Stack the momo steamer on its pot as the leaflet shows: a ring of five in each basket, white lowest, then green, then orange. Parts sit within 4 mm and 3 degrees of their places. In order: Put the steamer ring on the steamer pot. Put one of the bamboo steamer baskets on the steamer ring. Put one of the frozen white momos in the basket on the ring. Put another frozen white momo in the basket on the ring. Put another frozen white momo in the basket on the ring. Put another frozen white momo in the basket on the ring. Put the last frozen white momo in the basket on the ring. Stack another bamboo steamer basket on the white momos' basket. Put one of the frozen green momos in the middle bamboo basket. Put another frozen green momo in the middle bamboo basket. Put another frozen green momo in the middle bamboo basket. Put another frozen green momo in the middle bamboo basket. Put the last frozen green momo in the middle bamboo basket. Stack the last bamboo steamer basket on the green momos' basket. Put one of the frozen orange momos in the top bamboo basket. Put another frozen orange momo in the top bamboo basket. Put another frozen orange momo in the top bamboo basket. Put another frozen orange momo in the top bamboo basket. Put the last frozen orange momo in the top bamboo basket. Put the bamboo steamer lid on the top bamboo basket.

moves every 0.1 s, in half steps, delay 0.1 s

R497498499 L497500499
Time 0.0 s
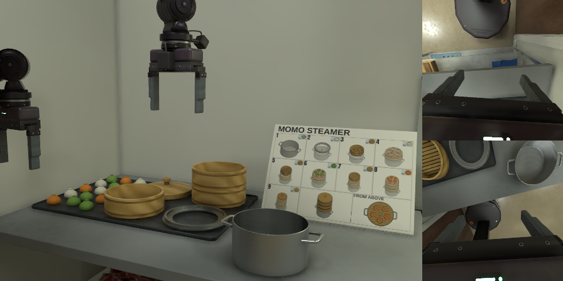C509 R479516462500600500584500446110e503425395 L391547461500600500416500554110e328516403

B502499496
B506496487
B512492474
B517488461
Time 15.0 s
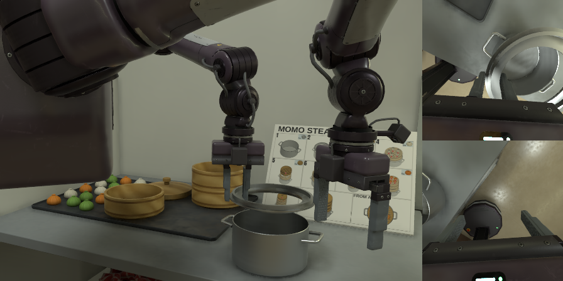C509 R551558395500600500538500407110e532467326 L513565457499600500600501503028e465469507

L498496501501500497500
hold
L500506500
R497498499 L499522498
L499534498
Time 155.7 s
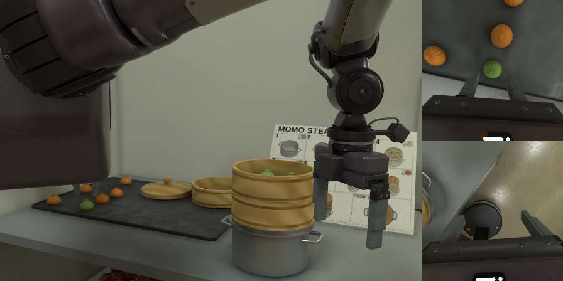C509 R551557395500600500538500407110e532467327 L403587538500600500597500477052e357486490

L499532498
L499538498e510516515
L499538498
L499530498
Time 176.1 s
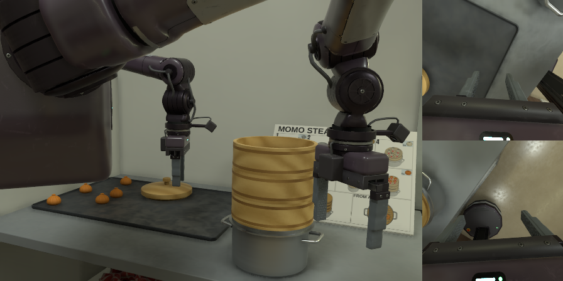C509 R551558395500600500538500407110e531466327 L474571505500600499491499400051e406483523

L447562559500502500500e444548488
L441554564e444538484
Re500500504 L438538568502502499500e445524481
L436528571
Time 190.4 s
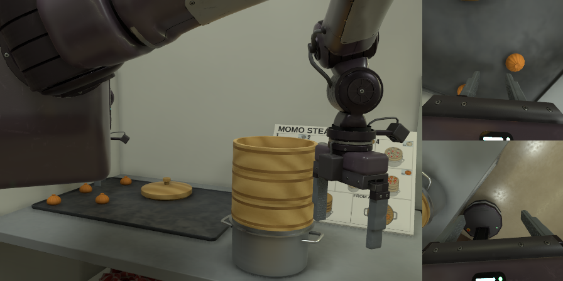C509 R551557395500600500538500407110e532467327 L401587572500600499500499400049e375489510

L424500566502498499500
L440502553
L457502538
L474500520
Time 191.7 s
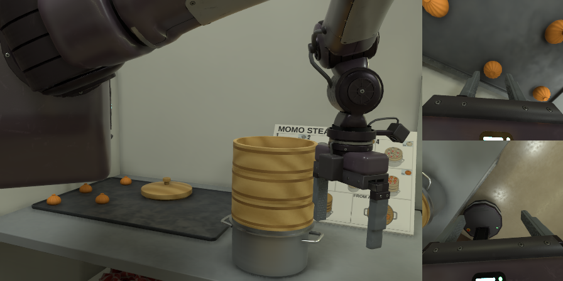C509 R551557395500600500538500407110e532467326 L387587585500600500501500400049e384489516

L498500496
L498514496
L498530496
L501536497
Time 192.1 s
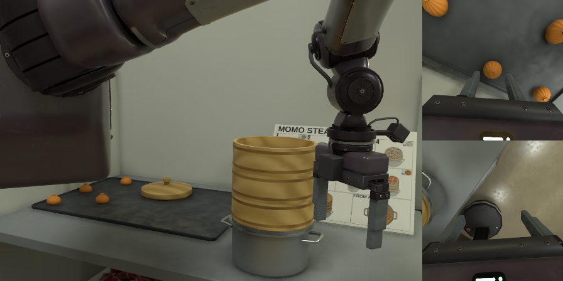C509 R551557395500600500538500407110e532467326 L387590585500600500501500400049e386490516

L501536497
L499528498
L498518496
L498508496
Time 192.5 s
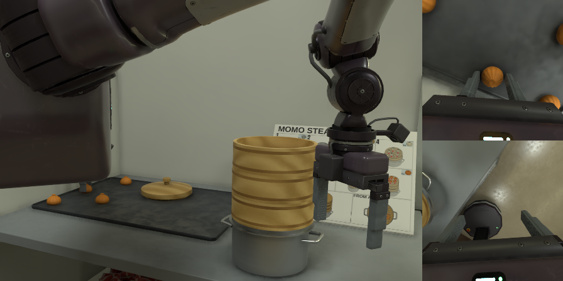C509 R551558395500600500538500407110e532467326 L387597586500600500501500400049e388491518

hold
hold
L501496497500500500460
L501496497500500500460
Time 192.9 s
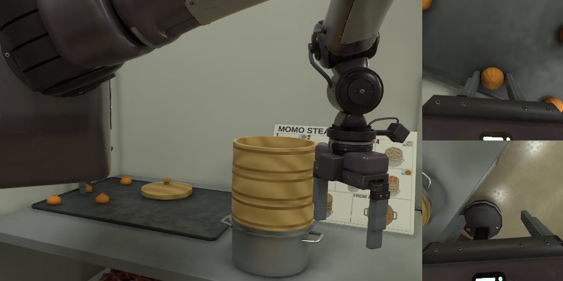C509 R551557395500600500538500407110e532467326 L387598585500600500501500400049e389491518

L499498498500500500460
hold
L498498496500500500460
L498496496500500500490
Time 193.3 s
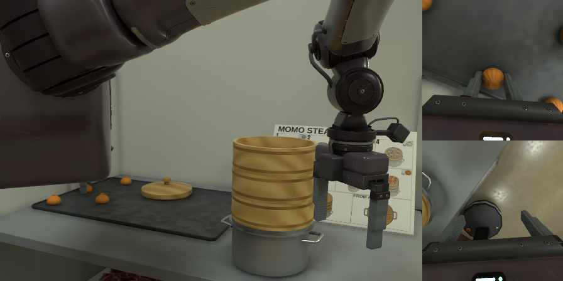C509 R551557395500600500538500407110e532467326 L387598585500600499501499400041e389491518

L498494496501500502490
L499476498501500502490
L503458496
L511446487
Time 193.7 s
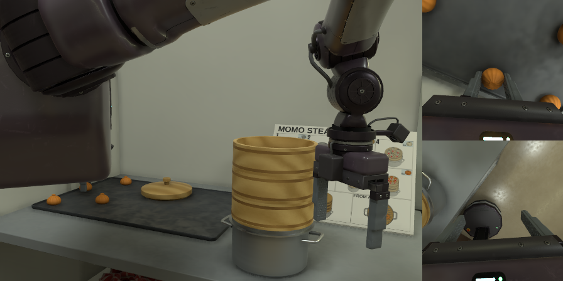C509 R551558395500600500538500407110e532467326 L387594586499600500501500400041e387490517

L526446476
L550460457499498498500
L571478441
L580490436500496500500
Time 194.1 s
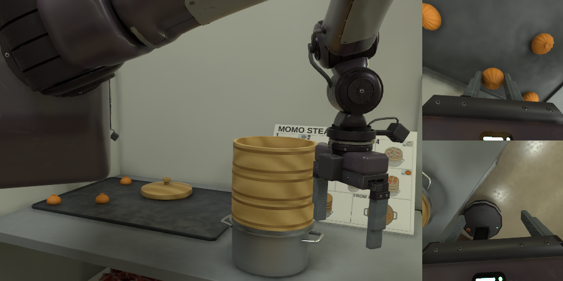C509 R551557395500600500538500407110e532467326 L398585577500600500501500400041e377487511

L582496436500494500500
L581498434500494500500e489510492
L581498434499494498500
L581498434499494498500
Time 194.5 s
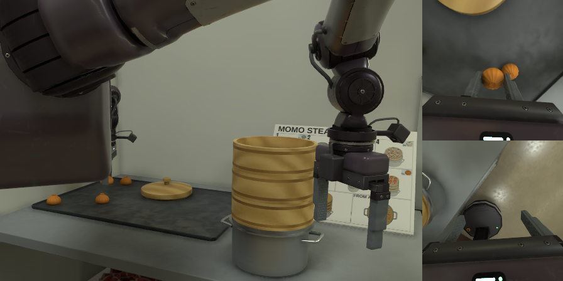C509 R551558395500600500538500407110e532467327 L418585561500600500507500400041e373488509

L580498432500494500500
L582498433500494500500
L581498434499494498500
L581498434499494498500
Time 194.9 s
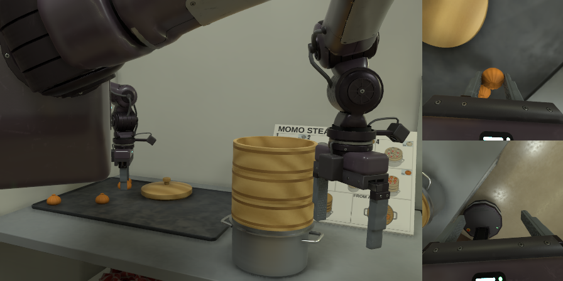C509 R551558395500600500538500407110e532467327 L434585549500600500511500401041e377488511

L581498434500494500500
L582498436500494500500
L583498435499494498500
L581492434500494500500
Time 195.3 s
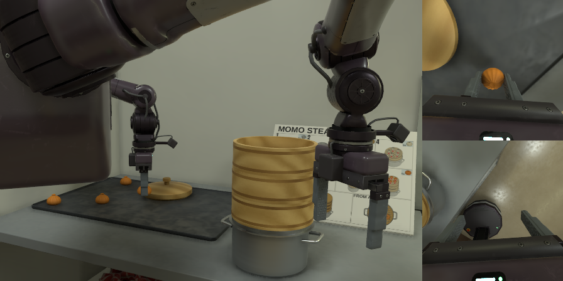C509 R551558395500600500538500407110e532467327 L453585534500600500516500401041e386489517

L579484435500494500500
L579474439500494500500
L578462442500494500500
Re502502504 L574450446499492498500e573494519
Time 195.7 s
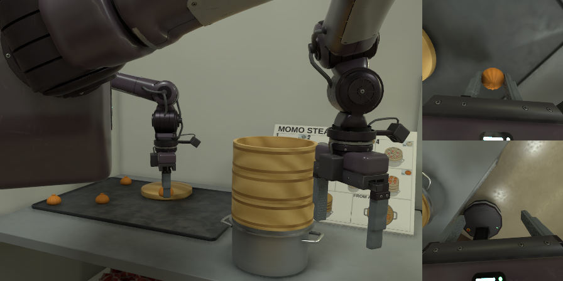C509 R551558395500600500538500407110e532467327 L471580521500600500520500402041e400491522

L567442452500492500500
L558442459500494500500
Re502502504 L547448465498496501500e557468507
L545444470500496500500e555450503
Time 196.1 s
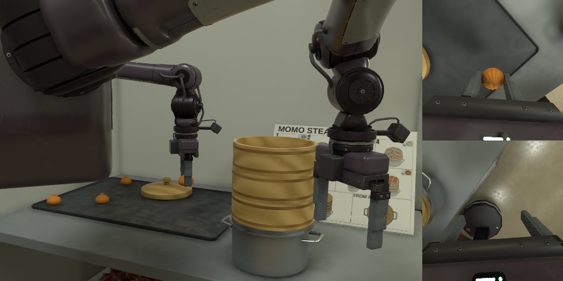C509 R551558395500600500538500407110e532467326 L484568512500600500525500403041e413486524

L549434468500496500500e562442498
L554428461500494500500e565434491
L560424460500494500500e570430484
L562424459500494500500e569426476
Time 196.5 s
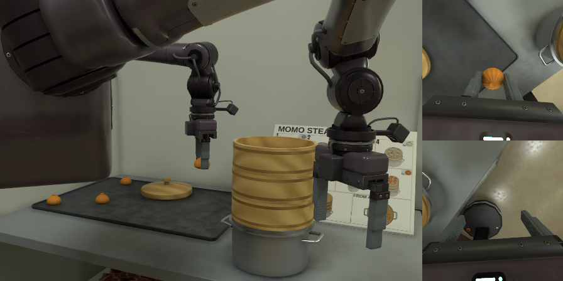C509 R551558395500600500538500407110e532467326 L496553504500600500529500404041e426472523

L560424460500494500500e566418466
L560424460500494500500e562414455
L561426457499494498500e559416445
L562430455499494498500e560430442
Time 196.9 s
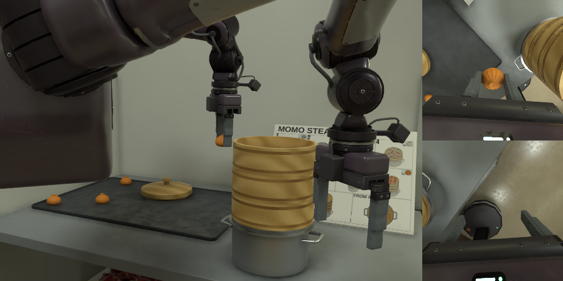C509 R551558395500600500538500407110e532467326 L510536496500600500534500406041e439454513

L565438446500494500500e565442438
L568450440500494500500e570456435
L570464435500494500500e571472437
L569474429500494500500
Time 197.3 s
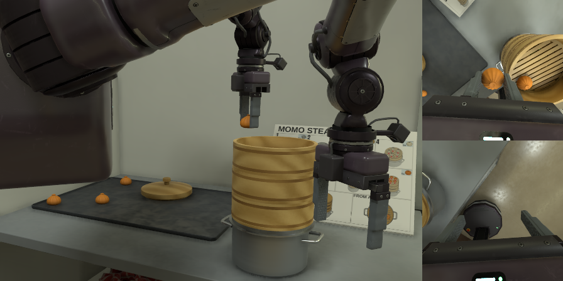C509 R551558395500600500538500407110e532467326 L526525483499600500539500408041e453443499

L567486425499494498500e571490432
L564496424e566492428
L557510432
L546524445
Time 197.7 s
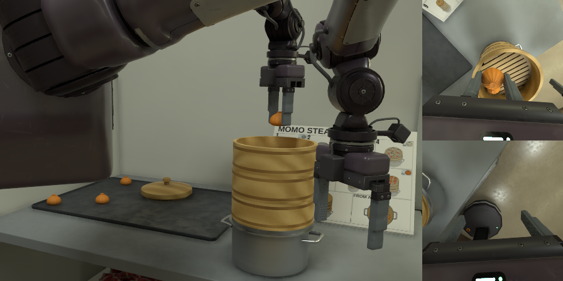C509 R551558395500600500538500407110e532467326 L541524467500600500541500409041e467442485

L525546469
L506562490
L498560501
L497544504
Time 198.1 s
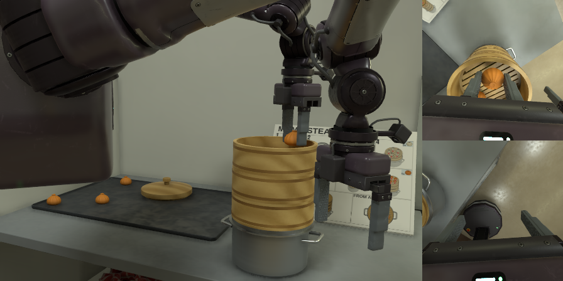C509 R551558395499600500538500407110e532467326 L545538462500600500541500409041e473448484

L496522502
hold
hold
L496498500500498500500
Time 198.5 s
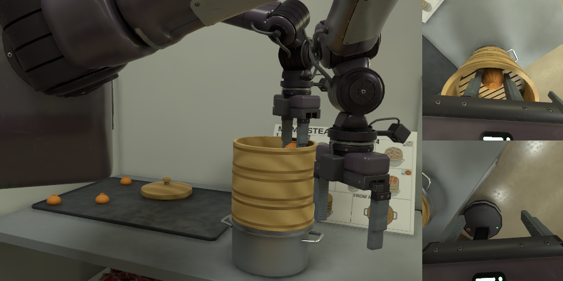C509 R551558395500600500538501407110e532467326 L545539462500600500541500409041e474450485

hold
hold
hold
hold
L494498501
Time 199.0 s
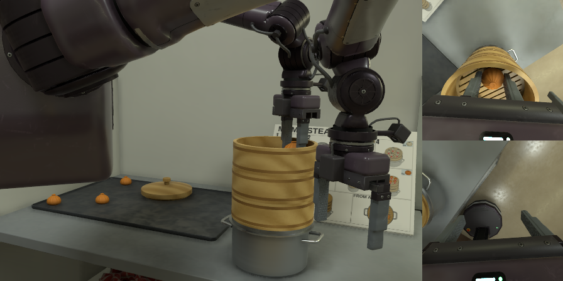C509 R551558395499600500538500407110e532467326 L544539462500600500542500409041e474450485

L493498504
hold
hold
hold
L497508499
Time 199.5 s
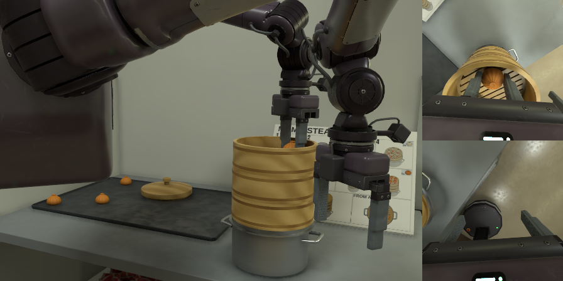C509 R551558395499600500538500407110e532467326 L544539463500600500542500409041e473450486

L497518499
L498518501
L498512501
L497508499
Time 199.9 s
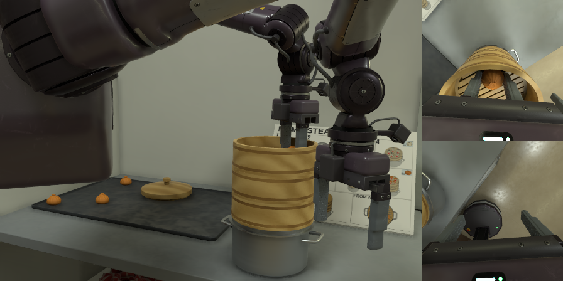C509 R551558395499600500538500407110e532467326 L544543463500600500542500409041e474452486

L497506499500500500510
L496502500500500500508
hold
hold
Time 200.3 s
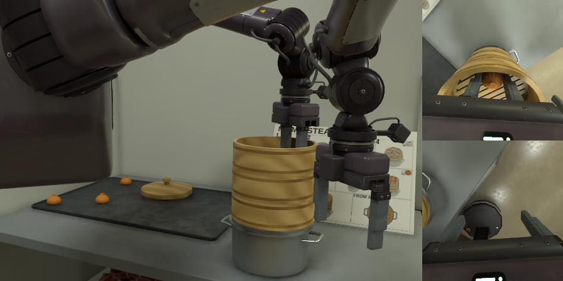C509 R551558395500600500538500407110e532467326 L544544463500600500542500409051e474452486

L498496501
L498476501
L497450499
L496430500
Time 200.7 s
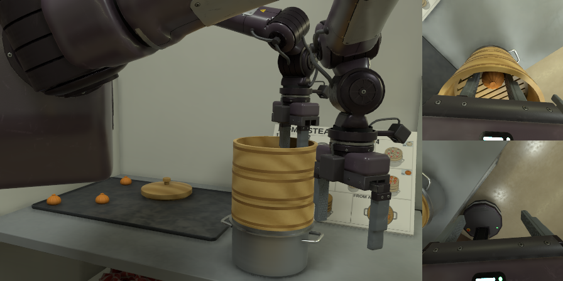C509 R551558395499600500538500407110e532467326 L544539463500600500542500409049e473450485

L490424503
L471440517
L449464535500500500503
L427484551
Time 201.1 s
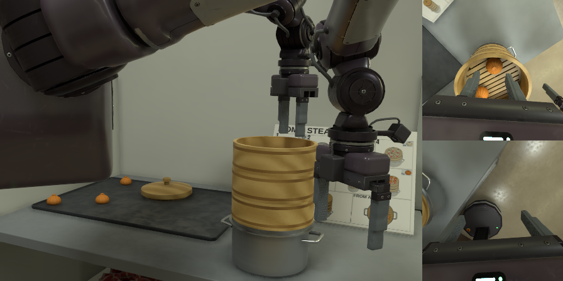C509 R551558394499600500538501407110e532467326 L540527465500600500542500409049e466443488

L414496560
L408506561
L409516558
L413528554
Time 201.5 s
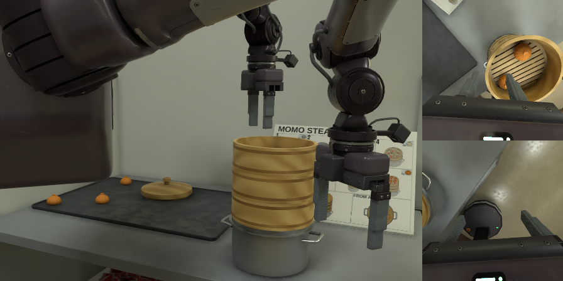C509 R551558395499600500538500407110e532467326 L522527478501600500542499409052e448444503

L416540550e433522545
L420552546
L424562541
L429570537
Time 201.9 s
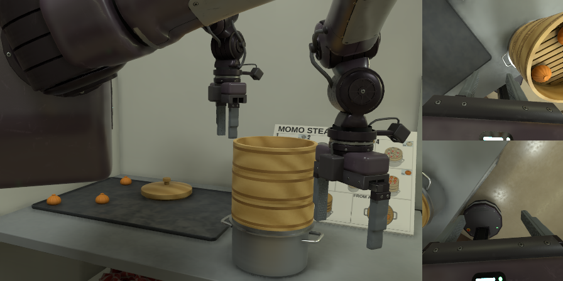C509 R551558395499600500538500407110e532467326 L504537489500600499542499409052e433452514

L431574536
L434574534
L434574534e448564527
L433576532e443578525
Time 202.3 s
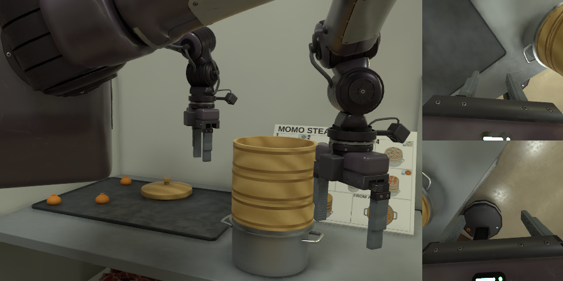C509 R551558395499600500538500407110e532467326 L488556499500600499542499409052e420465521

L433574532e442588519
L432574535e433586510
L431574536e430582500
L428566535
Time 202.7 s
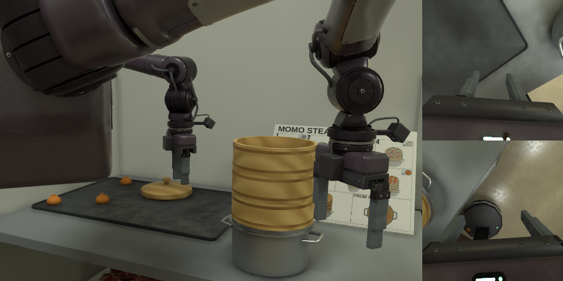C509 R551557395500600500538500407110e532467326 L475571505500600499541499409052e404485523

L422558536
L418548538e417538471
L410538539e418516463
L404524540e419498456
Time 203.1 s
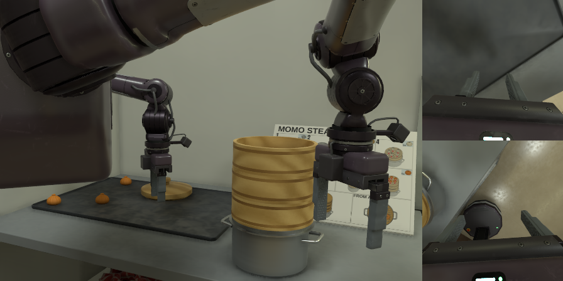C509 R551557395500600500538500407110e532467326 L457583514500600499542499409052e384494516

L403514539e427484454
L403504539e431480450
L401500540e438480449
L401498540e449474450
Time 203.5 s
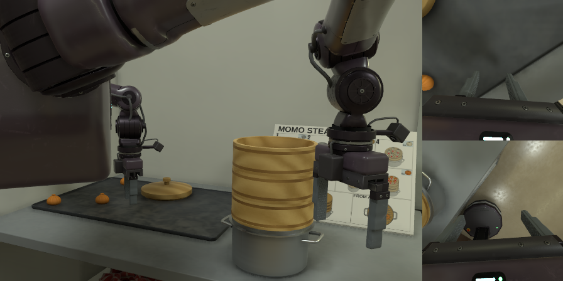C509 R551557395500600500538500407110e532467326 L433586525500600500542499409052e368490504

L401500540
L401500540
L401498540
L401498540e475490464
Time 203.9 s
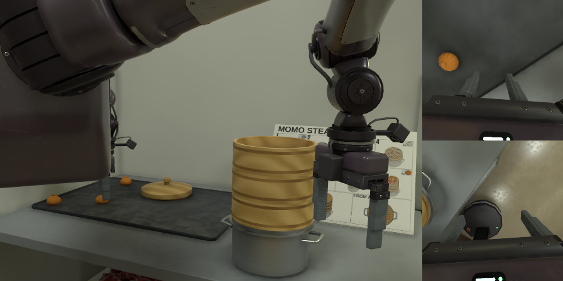C509 R551558395500600500538500407110e532467327 L414586534500600499542499409052e359485493

L400498538e479494468
L400498538e485490476
L403498539e494488488
L405500538e497494495
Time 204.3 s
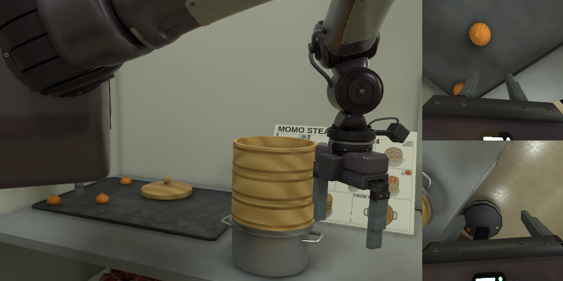C509 R551557395500600500538500407110e532467327 L391586543500600499542499409052e355483488

L410502535
L429502528
L451504518
L475502508
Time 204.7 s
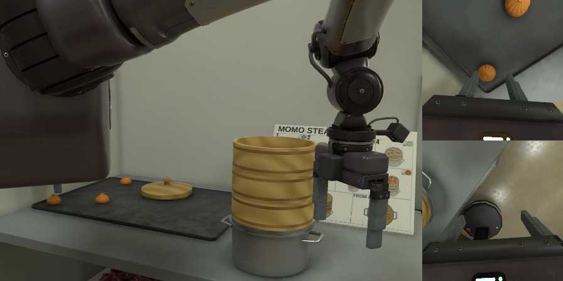C509 R551557395500600500538500407110e532467327 L374587550500600499542499409052e356482488

hold
hold
hold
hold
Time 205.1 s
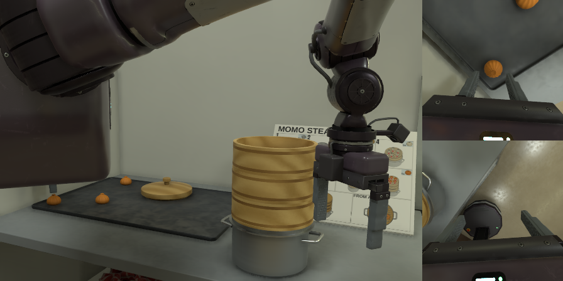C509 R551558395500600500538500407110e532467327 L372587551500600500542500409052e356482488

hold
L501500497
hold
L501498497
hold
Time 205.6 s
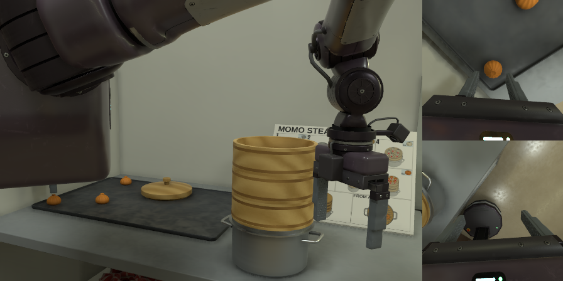C509 R551557395500600500538500407110e532467327 L373587551500600500542500409052e356482488

hold
L498514496
L498532496
L501538497
L501536497e506518512
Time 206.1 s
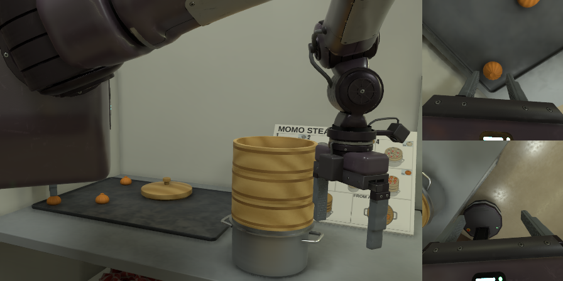C509 R551557395500600500538500407110e532467327 L372592551500600499542499409052e357484490

L499528498e505518509
L499520498e504514507
hold
L498500496
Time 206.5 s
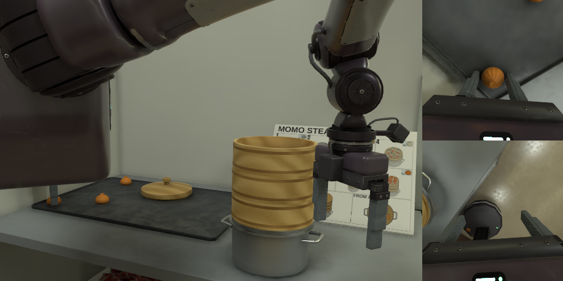C509 R551557395500600500538500407110e532467327 L373598551500600499542499409052e357487491

hold
L499498498500500500460
L499498498500500500460
L499498498500500500460
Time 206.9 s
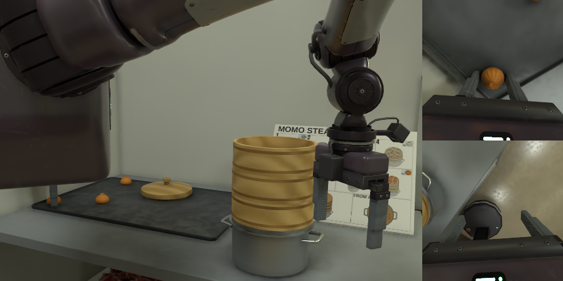C509 R551557395500600500538500407110e532467327 L373598551500600499542499409048e357487492

L499498498502500499460
L499498498502500499490
L498498496500500500490
L498486496500500500490
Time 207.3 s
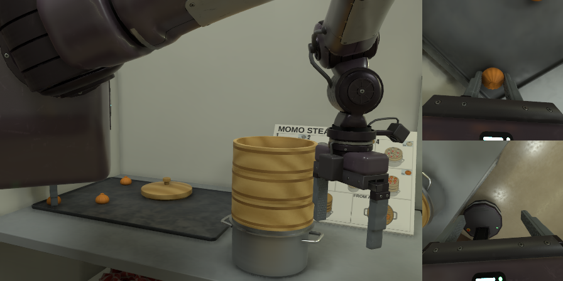C509 R551557395500600500538500407110e532467327 L373598551500600500542500409040e357487491

L499466498
L507450492
L520444483
L543454469e489488479
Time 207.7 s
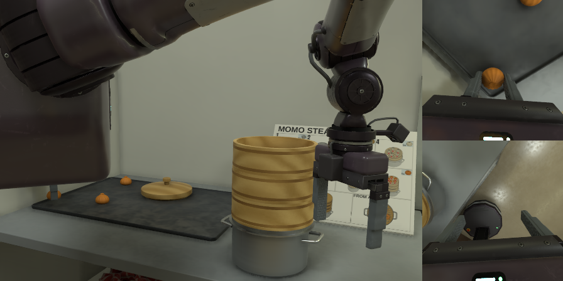C509 R551557395500600500538500407110e532467327 L374590550500600500542500409040e355482488

L567472452500498500500e491498482
L583488444500496500500e495504489
L586496440500494500500e499510498
L586498440500490500500e498516501
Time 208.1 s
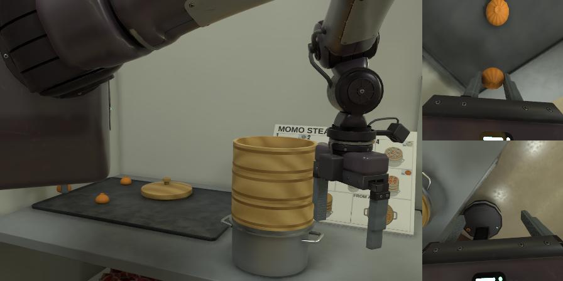C509 R551558395500600500538500407110e532468327 L389585540500600500543500410040e354482484

L587498437499490498500
L587498437499490498500
L587498437500490500500e519514533
L588498439500490500500e523516540
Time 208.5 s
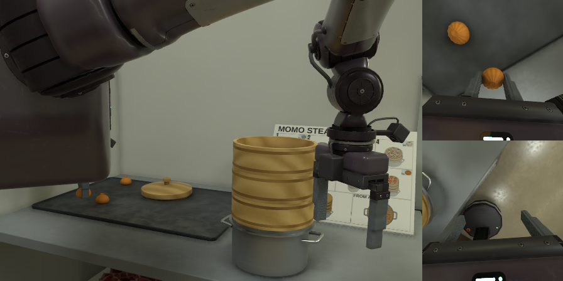C509 R551557395500600500538500407110e532467327 L409585526500600500551500414040e355485488

L588498439499490498500e532516549
L586498440499490498500e545506560
L585498438500490500500e559500571
L587498437500490500500
